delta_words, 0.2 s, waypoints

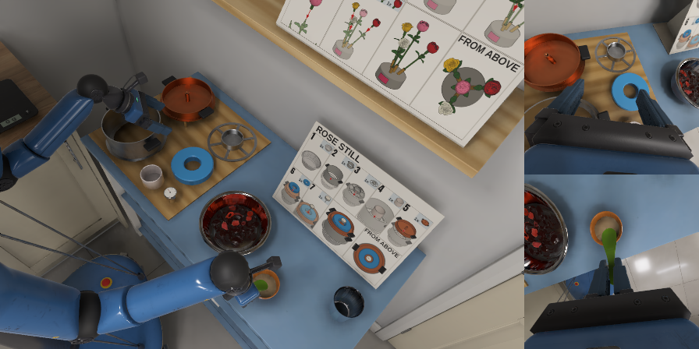R 19 911 262, 16 98 13, 55 2 -83, 13. L -249 862 762, 65 72 23, 34 0 -94, 94. Base. Camera 1050, 5 83 55, 100 -6 0

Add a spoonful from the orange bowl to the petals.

R left 7 down 7 near 1 tipnear 1 tipleft 1 close 13 L right 0 tipaway 0 B500500500
